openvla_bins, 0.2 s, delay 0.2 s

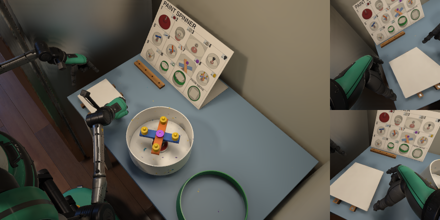R -217 -7 1221, -30 16 94, 76 -55 34, 72, tips 15 -12 123, 15 106 124, 6 43 74, -10 40 66, -22 39 60. L -345 -144 1278, 12 64 76, -77 54 -34, 72, tips 15 12 123, 15 -106 124, 6 -44 74, -10 -41 65, -22 -39 59. Base. Camera 1096, 1 -53 -85

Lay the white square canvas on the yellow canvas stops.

128 128 128 128 128 128 189 128 128 128 128 128 128 128 128 128 128 128 128 128 128 128 128 129 130 128 128 127 191 128 128 128 128 128 128 128 128 128 128 128 128 128 128 128 128 128 128
